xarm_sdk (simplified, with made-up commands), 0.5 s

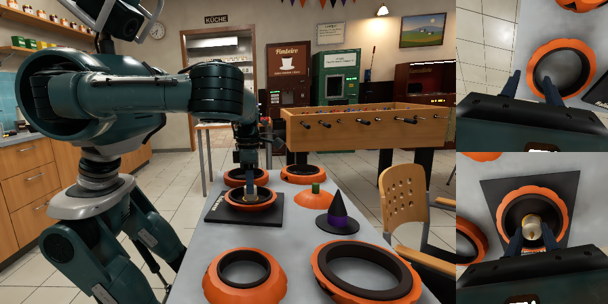R 395 2 69, 0 1 -100, 0 -100 -1, 36. L 376 311 78, 0 0 -100, 0 -100 0, 46. Base. Camera 410 -699 350, -10 97 -24, 99 9 -6
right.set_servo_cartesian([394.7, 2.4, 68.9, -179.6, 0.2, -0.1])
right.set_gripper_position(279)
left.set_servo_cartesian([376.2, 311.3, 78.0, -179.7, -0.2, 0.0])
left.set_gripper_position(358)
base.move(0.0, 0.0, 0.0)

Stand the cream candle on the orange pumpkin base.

right.set_servo_cartesian([396.6, -0.7, 66.0, -179.6, 0.2, 0.0])
right.set_gripper_position(203)
left.set_servo_cartesian([376.7, 311.5, 77.5, -179.8, -0.1, 0.0])
base.move(-0.1, 0.1, 0.0)
